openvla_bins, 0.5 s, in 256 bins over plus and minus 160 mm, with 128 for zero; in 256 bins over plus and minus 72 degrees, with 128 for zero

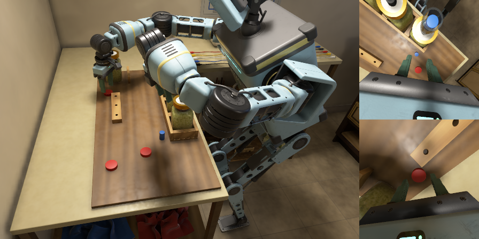R -341 -156 1219, -6 77 63, -31 59 -75, 57. L -52 -85 903, 15 65 74, 61 53 -59, 39. Base. Camera 735, 5 -77 -64

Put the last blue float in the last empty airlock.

128 128 128 128 128 128 132 115 197 178 132 139 128 90 128 128 128
